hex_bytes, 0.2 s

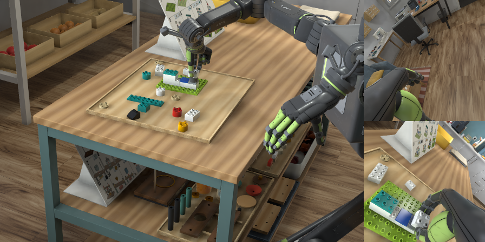R 81 835 1868, 0 100 2, 35 -1 94, 30, tips 15 24 124, 24 69 125, 6 69 125, -10 43 56, -22 42 51. L 269 619 1040, 0 100 0, 98 0 19, 96, tips 15 12 123, 21 -106 124, 4 -106 125, -13 -107 122, -28 -104 102. Base. Camera 912, 2 49 87, 100 -4 0

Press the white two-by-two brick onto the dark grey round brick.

8008008008008008009277FE7B48017FE8488017FE8488018047ED82F7FB7E7832800800800800800800000800800800800800800800800800800800800800800800800800800
